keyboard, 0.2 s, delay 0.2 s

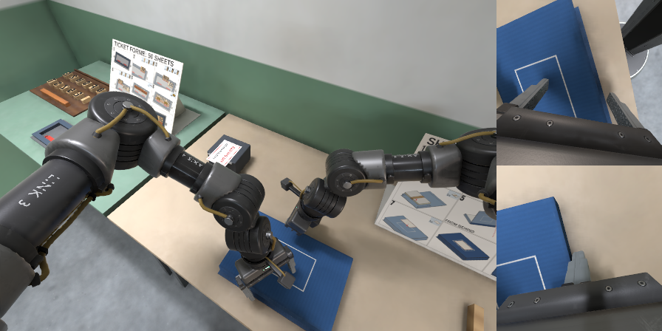R 127 657 364, -22 95 23, 53 -8 84, 0. L 57 642 191, 27 95 -14, -86 17 -48, 110. Base. Head 0 48. Camera 1510, 0 74 67, 100 0 0

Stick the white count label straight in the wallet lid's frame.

R> r6 s1 L> r12 k1 q2
